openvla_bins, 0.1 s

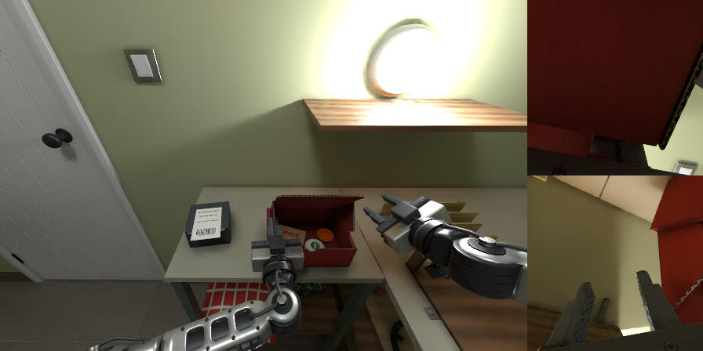R 278 73 469, -12 -26 96, -80 60 6, 44. L 25 126 513, -4 -53 84, -100 6 -2, 2. Base. Camera 1296, 0 -83 -56

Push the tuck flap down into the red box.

125 116 125 119 128 113 103 128 128 128 128 128 128 0 128 128 128
